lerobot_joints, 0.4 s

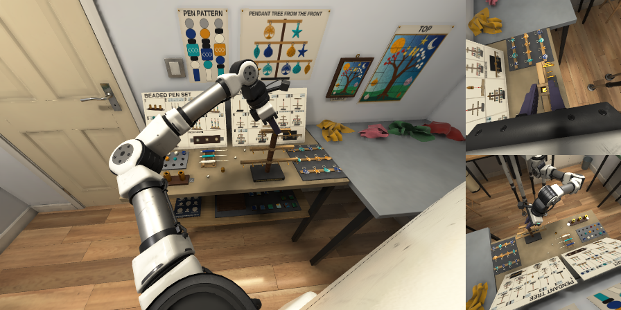R joints -13 97 66 94 66 82 25, 616 -391 246, -20 -53 -82, -93 36 0, 21. Torso joints 523. Base. Camera 246 -37 543, 68 -33 -66, -44 -90 0
{"j1.pos": -13.3, "j2.pos": 97.0, "j3.pos": 65.8, "j4.pos": 94.0, "j5.pos": 65.5, "j6.pos": 82.0, "j7.pos": 24.9, "grip.pos": 19, "t1.pos": 523.2, "forward.pos": 0.0, "left.pos": 0.0, "turn_left.pos": 0.0}

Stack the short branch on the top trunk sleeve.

{"j1.pos": -13.6, "j2.pos": 96.1, "j3.pos": 66.6, "j4.pos": 95.0, "j5.pos": 66.2, "j6.pos": 81.1, "j7.pos": 25.0, "grip.pos": 0, "t1.pos": 523.1, "forward.pos": 0.0, "left.pos": 0.0, "turn_left.pos": 0.0}
